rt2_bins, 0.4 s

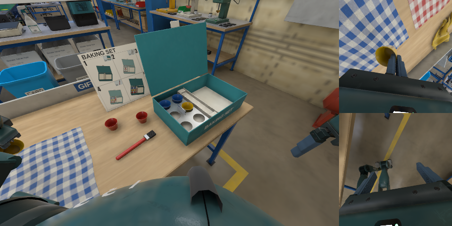R 321 -329 204, 1 0 -100, 0 -100 0, 110. L 212 611 122, -4 49 -87, -1 87 49, 4. Base. Head 12 46. Camera 108 16 500, 68 14 -72, 20 -98 0

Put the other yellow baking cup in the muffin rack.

0 128 128 128 128 128 128 0 140 109 133 83 128 121 246 128 128 128 128 128
